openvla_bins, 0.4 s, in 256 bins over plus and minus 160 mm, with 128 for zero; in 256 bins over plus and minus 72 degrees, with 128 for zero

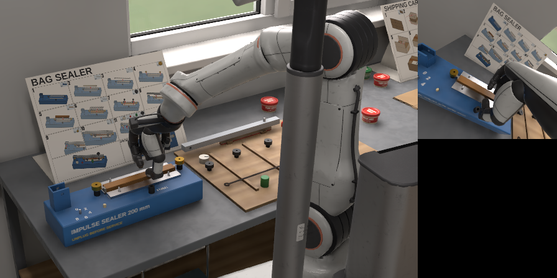R -158 84 1530, -6 90 44, -52 -40 75, 16, tips 24 40 155, 24 94 157, 9 61 105, -14 57 94, -30 56 85. Base. Camera 887, 1 -88 -47

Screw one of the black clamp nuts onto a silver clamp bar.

140 119 136 128 128 128 29 128 128 128 128 128 128 128 128 128 128 128 128 128 128 128 128 128 128
